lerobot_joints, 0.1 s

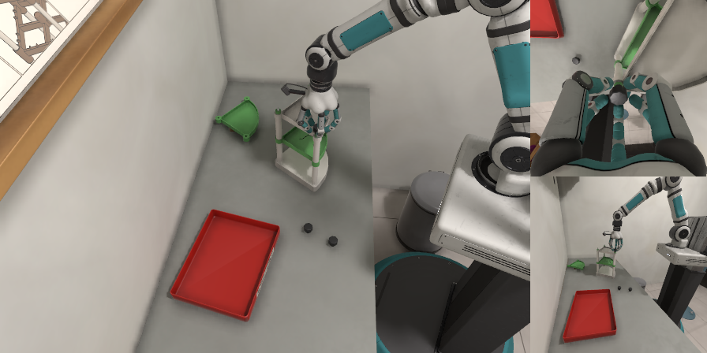R joints 3 21 111 0 48 129, 549 -30 294, 0 0 -100, -67 -74 0, 36, tips 0 -26 146, 25 -8 147, 15 21 146, -15 21 146, -25 -8 146. Torso joints 706. Base. Camera 233 787 1110, 34 -54 -77, -88 -48 -5
{"j1.pos": 3.5, "j2.pos": 20.9, "j3.pos": 111.2, "j4.pos": -0.2, "j5.pos": 47.7, "j6.pos": 128.6, "grip.pos": 23, "thumb_x.pos": 0.0, "thumb_y.pos": -26.4, "thumb_z.pos": 146.1, "index_x.pos": 24.8, "index_y.pos": -7.9, "index_z.pos": 146.8, "middle_x.pos": 15.1, "middle_y.pos": 20.7, "middle_z.pos": 146.0, "ring_x.pos": -14.9, "ring_y.pos": 20.8, "ring_z.pos": 146.5, "little_x.pos": -24.5, "little_y.pos": -7.7, "little_z.pos": 146.5, "t1.pos": 706.0, "forward.pos": 0.0, "left.pos": 0.0, "turn_left.pos": 0.0}

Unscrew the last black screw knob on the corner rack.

{"j1.pos": 3.4, "j2.pos": 21.1, "j3.pos": 111.0, "j4.pos": -0.2, "j5.pos": 47.9, "j6.pos": 128.5, "grip.pos": 22, "thumb_x.pos": 0.0, "thumb_y.pos": -25.6, "thumb_z.pos": 146.1, "index_x.pos": 23.8, "index_y.pos": -7.4, "index_z.pos": 146.8, "middle_x.pos": 14.7, "middle_y.pos": 20.3, "middle_z.pos": 146.6, "ring_x.pos": -14.9, "ring_y.pos": 20.7, "ring_z.pos": 146.6, "little_x.pos": -23.6, "little_y.pos": -7.7, "little_z.pos": 146.5, "t1.pos": 706.0, "forward.pos": 0.0, "left.pos": 0.1, "turn_left.pos": 0.0}
